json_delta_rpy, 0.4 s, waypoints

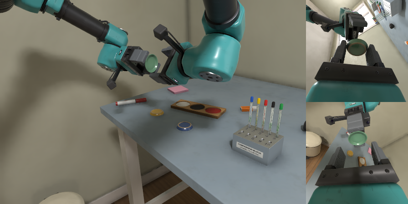R 678 -43 222, 20 96 -19, 71 0 71, 71. L 683 15 223, 1 -100 1, 71 0 -70, 54. Camera 223 -444 359, 66 65 -37, 68 -73 -8

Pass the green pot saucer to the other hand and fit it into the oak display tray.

{"right": {"position": {"x": 13.6, "y": 31.4, "z": -6.7}, "rotation": {"roll": -1.1, "pitch": -0.2, "yaw": 0.6}}, "left": {"position": {"x": -0.1, "y": -0.1, "z": 0.0}, "grip": 0.52}}
